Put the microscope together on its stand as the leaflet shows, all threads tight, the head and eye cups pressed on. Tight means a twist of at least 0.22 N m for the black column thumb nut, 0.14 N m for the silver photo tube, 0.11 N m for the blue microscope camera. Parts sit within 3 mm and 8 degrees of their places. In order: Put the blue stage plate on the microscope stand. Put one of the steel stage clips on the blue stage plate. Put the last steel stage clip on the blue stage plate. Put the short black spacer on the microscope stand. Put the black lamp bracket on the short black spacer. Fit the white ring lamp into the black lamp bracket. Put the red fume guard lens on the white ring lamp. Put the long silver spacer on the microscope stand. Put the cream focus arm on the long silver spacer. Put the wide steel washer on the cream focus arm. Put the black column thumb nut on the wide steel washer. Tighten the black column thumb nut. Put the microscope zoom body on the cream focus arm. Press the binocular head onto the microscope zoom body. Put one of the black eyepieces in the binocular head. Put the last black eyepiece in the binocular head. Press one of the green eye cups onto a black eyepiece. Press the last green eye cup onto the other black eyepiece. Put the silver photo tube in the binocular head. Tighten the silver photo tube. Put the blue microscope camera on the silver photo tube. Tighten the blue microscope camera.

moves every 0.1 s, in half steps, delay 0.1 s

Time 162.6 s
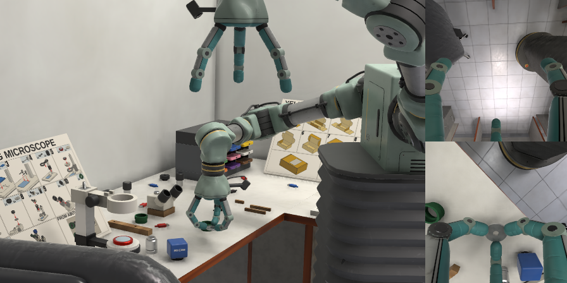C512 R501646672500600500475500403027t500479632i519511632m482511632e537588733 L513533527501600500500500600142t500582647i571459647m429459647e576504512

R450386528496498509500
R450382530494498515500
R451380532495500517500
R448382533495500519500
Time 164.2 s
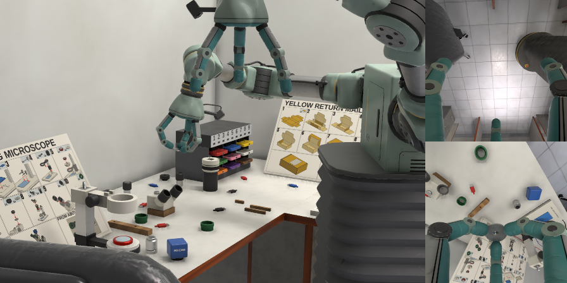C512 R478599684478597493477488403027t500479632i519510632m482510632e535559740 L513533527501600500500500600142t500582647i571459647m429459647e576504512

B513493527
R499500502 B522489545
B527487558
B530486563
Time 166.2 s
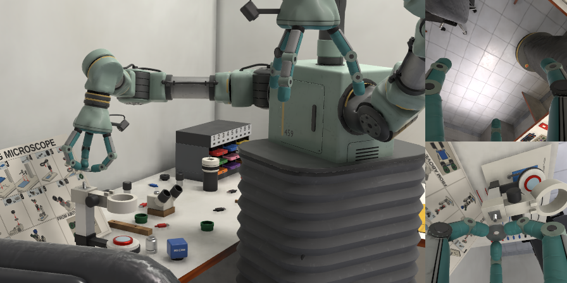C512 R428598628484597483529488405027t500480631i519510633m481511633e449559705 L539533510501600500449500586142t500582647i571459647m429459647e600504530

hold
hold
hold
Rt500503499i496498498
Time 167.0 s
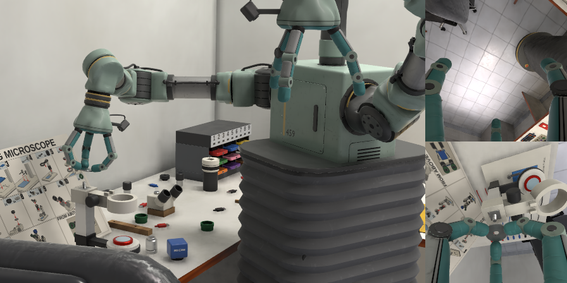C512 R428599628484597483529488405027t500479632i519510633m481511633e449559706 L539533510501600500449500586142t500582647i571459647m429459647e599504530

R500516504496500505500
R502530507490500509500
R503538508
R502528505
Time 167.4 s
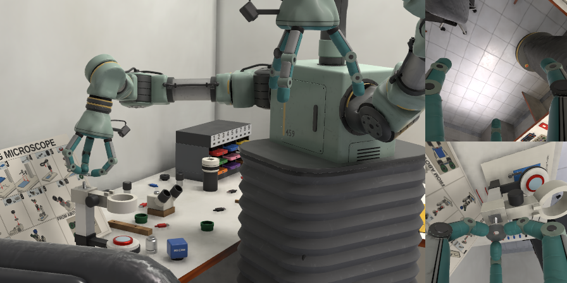C512 R428602629481596480529486405027t500479632i519510633m481511633e449562707 L538533510501600500449500586142t500582647i571459647m429459647e599504530

R501518503
R500508500
R498502499i496499498m505497497
R499500497
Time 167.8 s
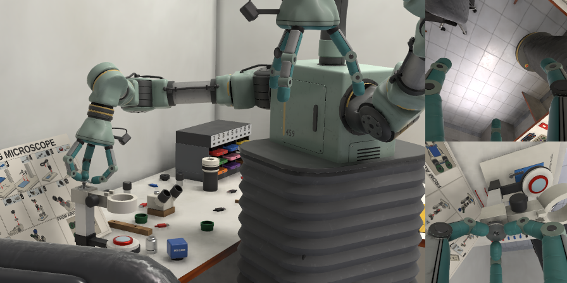C512 R428606629480596479529485406027t500479632i519510633m481511633e450566709 L538533510501600500449500586142t500582647i571459647m429459647e599504530

R497500497503500499500
R497498497506500496500t500502499m504497497
R497498497513500488500i497500499m503498498
R497498497517500483500
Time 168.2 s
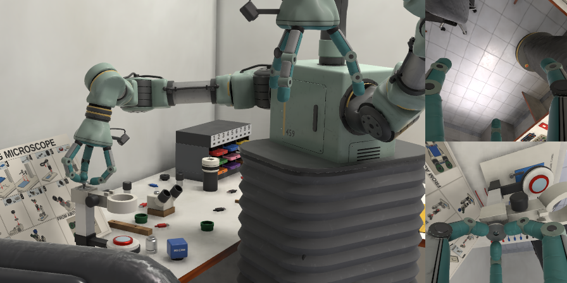C512 R427606628482597481529487405027t500479632i519510633m481510633e450565707 L538533511501600500449500586142t500582647i571459647m429459647e599504530

R499498497521500480500i497499498m503498498
R500498500521500480500
R501502503514500486500t500503498i496498498m504498498
R503506503
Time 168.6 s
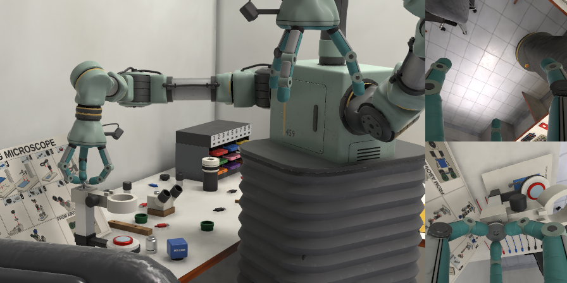C512 R427606628494600493528495404027t500479632i519511633m481510632e449561700 L538533510501600500449500586142t500582647i571459647m429459647e599504530

R504514506i496498498
R505518504
R503516503
hold
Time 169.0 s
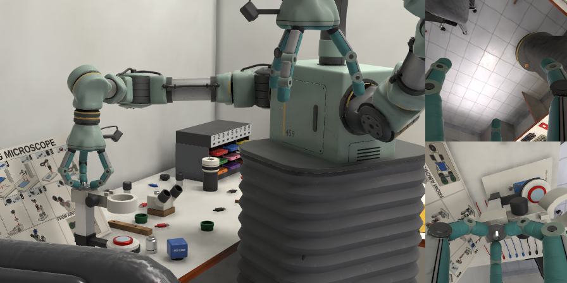C512 R427609628495600495528496404027t500479632i519511633m481510633e449561699 L538533510501600500449500586142t500582647i571459647m429459647e599504530

hold
Rt500502499i497498499m503498498
Rt500501500i499499500m501499500
Rt500499500i501500500m499500500
R501496503
R502474505500504500500t500498500i502501500m498501500
R504444512500508500500t500496500i503502500m497502500
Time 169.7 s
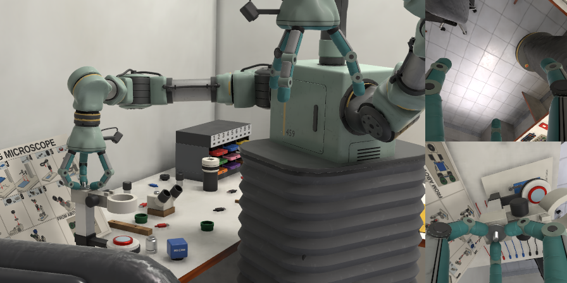C512 R427610628495600495528496404028t500478632i519511632m481510633e449562699 L538533510501600500449500586142t500582647i571459647m429459647e599504530

R507416526500516500500t500491501i508505500m492505500
R510402547503522499500t500489506i515508510m486509509
R512404569503528499500t500481513i517509513m484510512
R514414589503532499500t500477513i522512512m479513512
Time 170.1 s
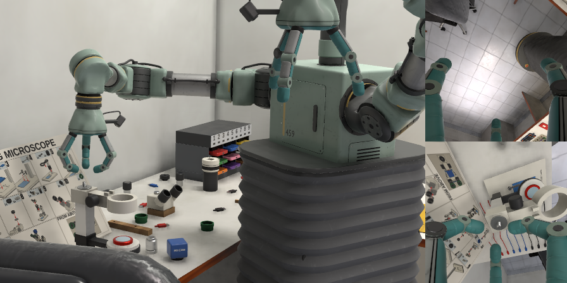C512 R428598632495600496520497402045t500470634i526516634m473515635e449554701 L538533510501600500449500586142t500582647i571459647m429459647e599504530

R518434608501532498500t500472508i524514506m476514506
R521452622501532498500t500473502i525515502m475515502
R520470628503532499500t500474501i523513501m475515500
R522484629503532499500i517509499
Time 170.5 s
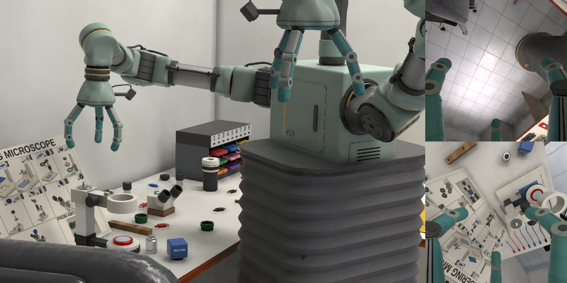C512 R431585649495600497501497400109t500439647i554532647m446531647e451547716 L538533510501600500449500586142t500582647i571459647m429459647e599504530

R523494627503532499500t500491500i509505499
R523502627503532499500t500493499m498501500
R522508629502532501500t500496499
R524512630502532501500
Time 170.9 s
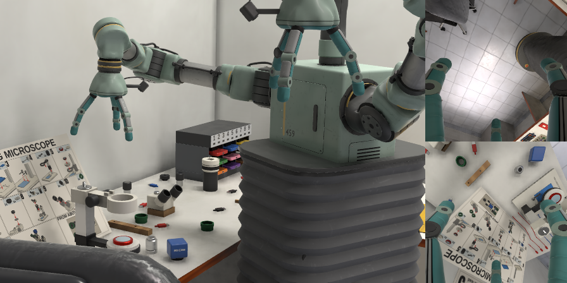C512 R434583673495600500480498402142t500421647i571541646m429541646e458548736 L538533511501600500449500586142t500582647i571459647m429459647e599504530

R524516630502532501500
R524522630503534499500
R524526630504532500500
R524528630504532501500
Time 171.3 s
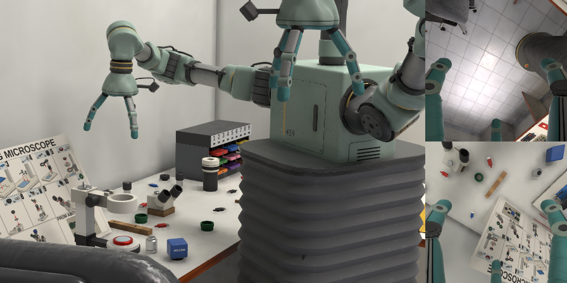C512 R438586696494600501461499408142t500418647i571541646m429541647e470551755 L538533511501600500449500586142t500582647i571459647m429459647e599504530

R523530627504532501500
R520534624502532501500
R521536622502532501500
R521536622501532503500
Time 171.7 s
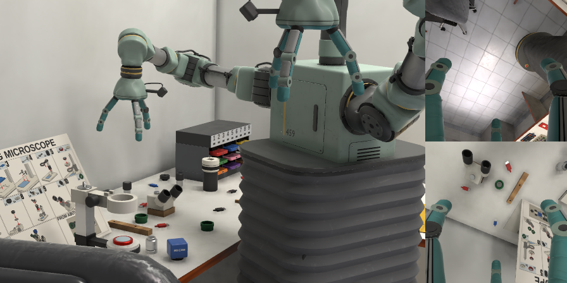C512 R442592719494600504443500418142t500418647i571541646m429541647e486555770 L538533511501600500449500586142t500582647i571459647m429459647e599504530

R521536622503532503500
R519538621503534503500
R518542619503534503500e577514534
R518544619501532503500e573516529 Le495502502
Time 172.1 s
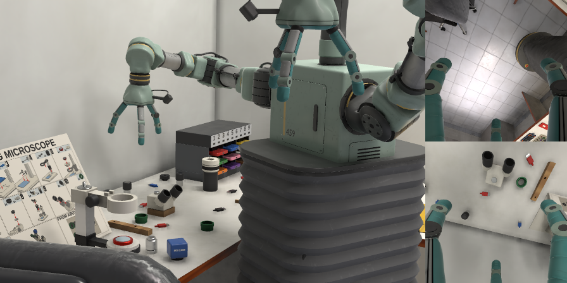C512 R445600741494600506428500431142t500418647i571541646m429541647e502557780 L538533511501600500449500586142t500582647i571459647m429459647e599504530

R518544619503532503500e568518523
R517542621503532503500e562514518
R517544621503532503500e557516514
R517542621502532505500
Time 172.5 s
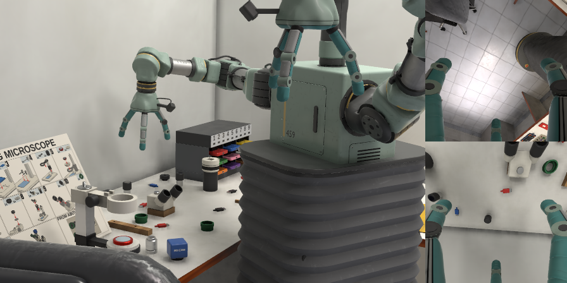C512 R447608763494599509415499447142t500418647i571541646m429541647e515560785 L538533511501600500449500586142t500582647i571459647m429459647e599504530

R517544621502532505500
R519548621502532505500
R520552618502532505500
R521554616502532505500
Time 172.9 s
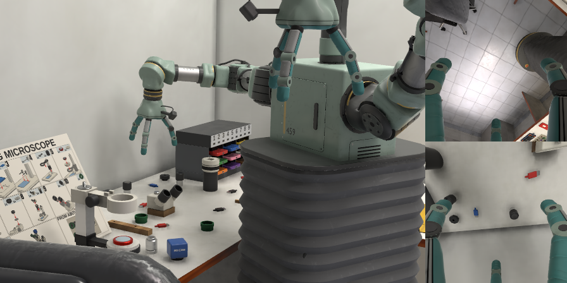C512 R450617785493599510406497465142t500418647i571541646m429541647e524563787 L538533511501600500449500586142t500582647i571459647m429459647e599504529

R520556613502532505500e511532500
R518556612502532505500e503536497
R519558611502532505500
R518556608502530505500
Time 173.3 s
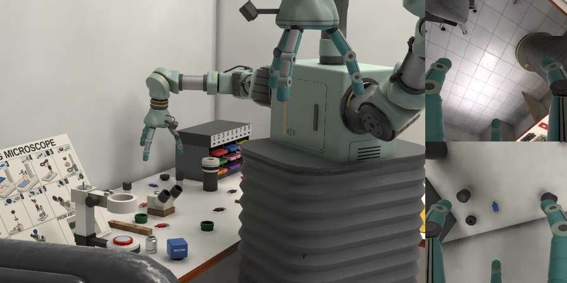C512 R453627806493599512401495484142t500418647i571541646m429541647e527568787 L538533511501600500449500586142t500582647i571459647m429459647e599504529

R517554595503528503500
R513550581503524503500
R513544561503520503500
R512536546502516505500
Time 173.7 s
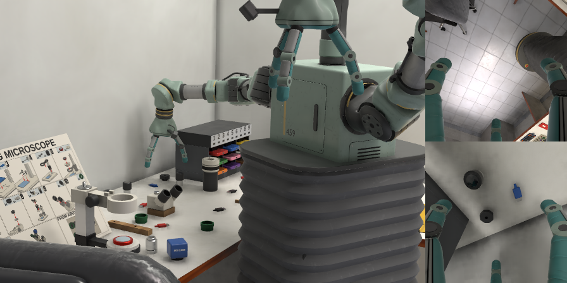C512 R456638824494599514400493502142t500418647i571541646m429541647e523572786 L538533511501600500449500586142t500582647i571459647m429459647e599504530

R509520527
hold
hold
hold
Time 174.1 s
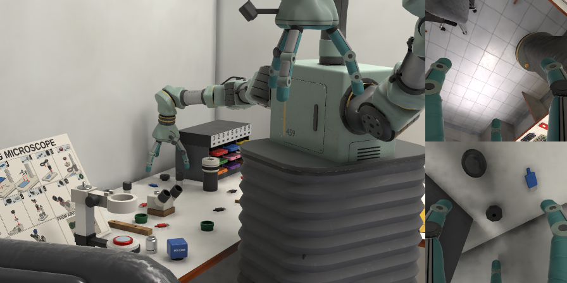C512 R457643830493599516401491509142t500418647i571541646m429541647e521575785 L538533511501600500449500586142t500582647i571459647m429459647e599504529

hold
R503498499
hold
hold
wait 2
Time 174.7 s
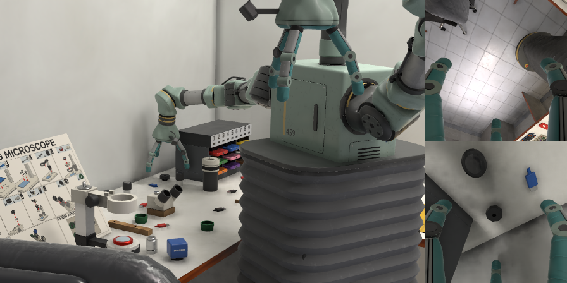C512 R457643830492598516401491509142t500418647i571541646m429541647e521575785 L538533511501600500449500586142t500582647i571459647m429459647e599504529

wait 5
Rt500509500i492496500m507496500
R502496501500502500500t500513500i489494500m510494500
Ri490494500m509494500
R502498501500500500500t500508500i490494500m509495500
R503498499t500506500i490494500m509495500
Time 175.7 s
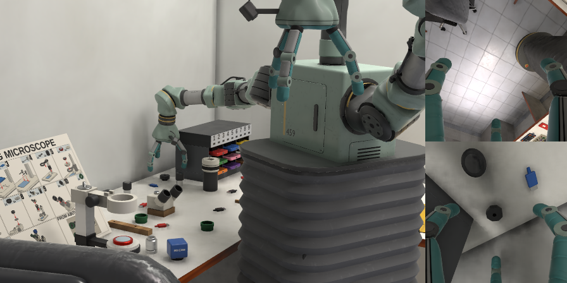C512 R457643830493598516401491510123t500431647i560535647m439535647e521575785 L538533511501600500449500586142t500582647i571459647m429459647e599504530

Rt500505500i490494500m509495500
Rt500505500i490494500m509495500
R504500500t500506500i490494500m509495500
R506516502t500507500i490494500m509495500
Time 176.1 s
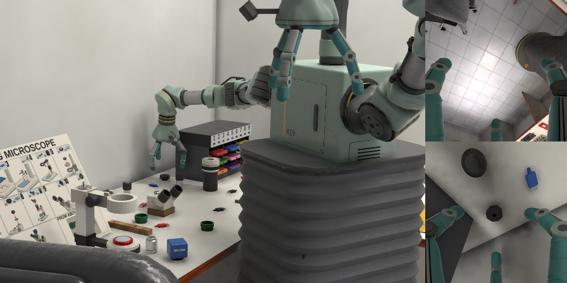C512 R457643830493598516401491509101t500438647i548528647m450529647e521575785 L538533511501600500449500586142t500582647i571459647m429459647e599504530

R507536503t500508500i490494500m509494500
R507544505t500509500i490494500m510494500
R507542503t500509500i490494500m510494500e492528493
R506534502t500508500i490494500m511494500e492526493
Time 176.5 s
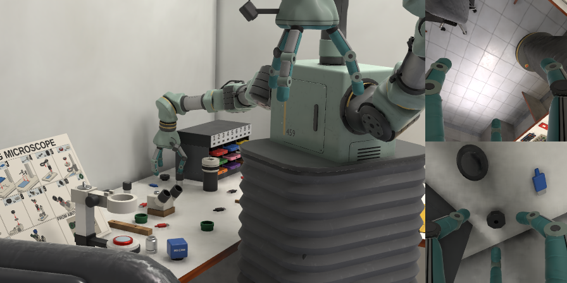C512 R458650831493598516401491509077t500448647i536521647m461522647e520578784 L538533511501600500449500586142t500582647i571459647m429459647e599504529

R504526500t500511500i493496500m511494500
R503514499t500512500i495497500m511494500
R503504499t500505500i495497500m505497500
Rt500506500i495497500m506497500
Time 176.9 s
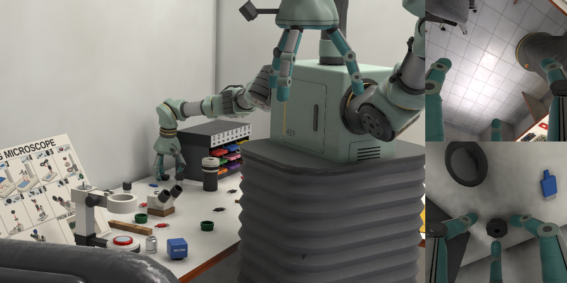C512 R458654831493598516401491509052t500461647i528516647m473515647e519581783 L538533511501600500449500586142t500582647i571459647m429459647e599504530

R502496501t500506500i495497500m506497500
Ri495497500
Rt500506500i495497500m506497500
Rt500506500i495497500m506497500
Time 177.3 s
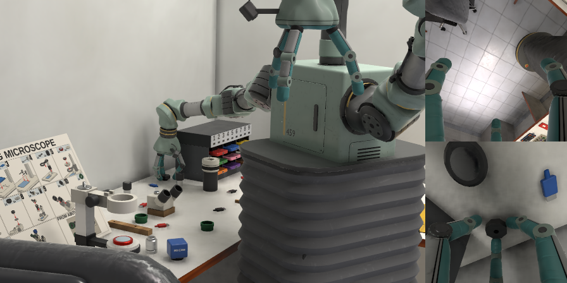C512 R458654831493598516401491509040t500467647i522513647m479512647e519581783 L538533511501600500449500586142t500582647i571459647m429459647e599504530

Rt500506500i495497500m506496500
R503496499t500506500i499500500m501499499
Rt500503500i500501499
R503492499t500507497i490495495m510494495
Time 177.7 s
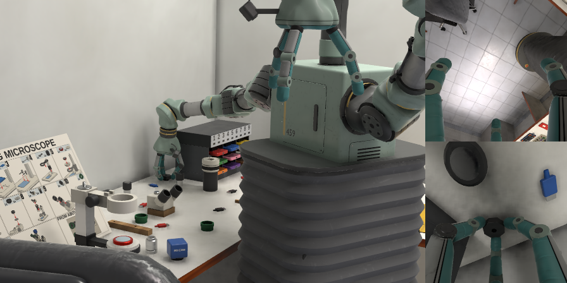C512 R458654831493598516401491509032t500473647i520511648m481511648e519581783 L538533511501600500449500586142t500582647i571459647m429459647e599504530

R503486499t500512495i482489491m519489491
R503478499t500517493i477486488m524486487
R503472499t500517493m522487488
R503478499i479489488m520488488
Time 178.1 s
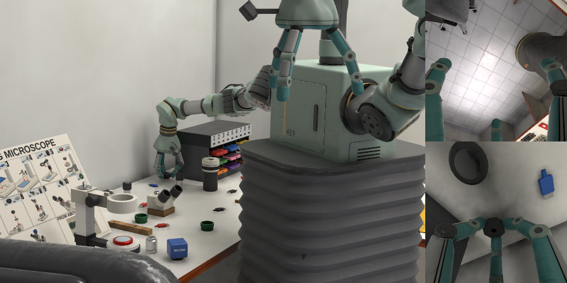C512 R458652831493598516401491509028t500473647i519509646m484510646e520580783 L538533511501600500449500586142t500582647i571459647m429459647e599504530

hold
R502494501
hold
hold
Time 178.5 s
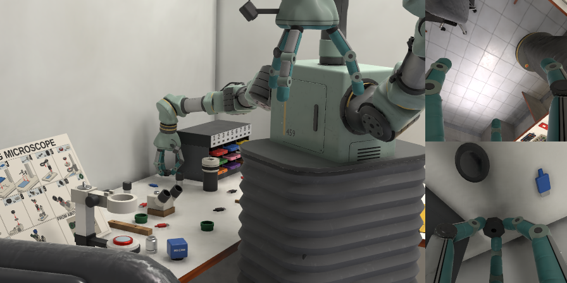C512 R458650831493598516401491509028t500473647i519509646m485510646e520579784 L538533511501600500449500586142t500582647i571459647m429459647e599504530

hold
Rm519487489
R503496497
R504496495
hold
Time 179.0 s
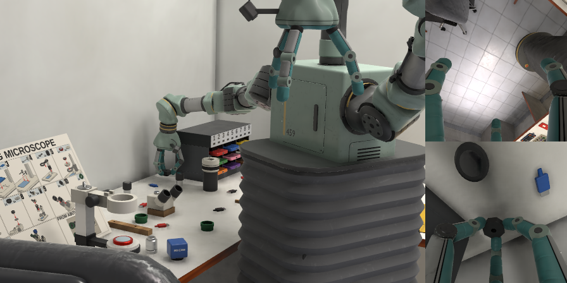C512 R458650831493598516401491509028t500473647i518509646m484509647e520579784 L538533511501600500449500586142t500582647i571459647m429459647e599504530

hold
hold
R500476489500494500500
R499458476499486497500
R496446445499474497500
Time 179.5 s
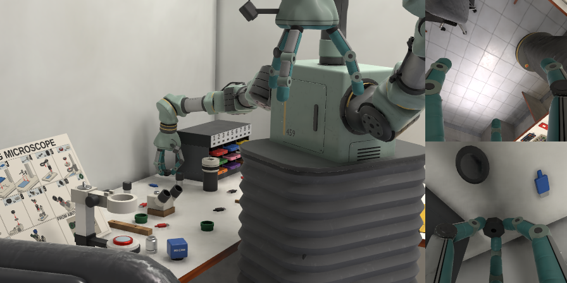C512 R458650830493598516401491508028t500473647i518509646m484509647e521579784 L538533511501600500449500586142t500582647i571459647m429459647e599504530

R494450416497464497500e541480510
R491456391496458499500
R490464382496456499500
R489474380496456499500
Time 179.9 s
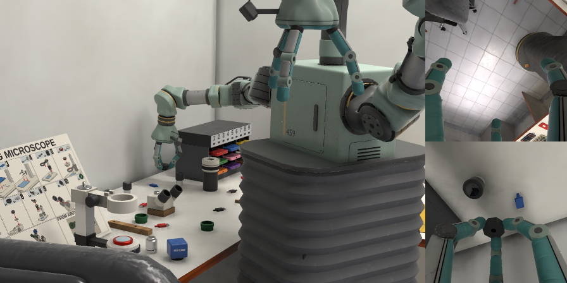C512 R457641817491599513401493489028t500473647i518509646m484509647e528574786 L538533511501600500449500586142t500582647i571459647m429459647e599504530

R489480382496456499500
R488484394496460499500t500518492i480489489m519486489e502494501
R488484409498466499500e494498500
R493486431498474499500
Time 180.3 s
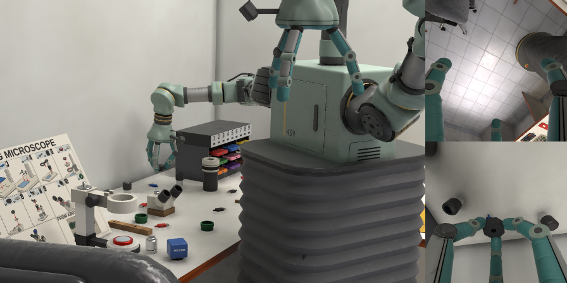C512 R454637796489599509407493463028t500473647i518509646m484509647e531572787 L538533511501600500449500586142t500582647i571459647m429459647e599504530

R495488448498480499500
R499490470498488499500
hold
hold
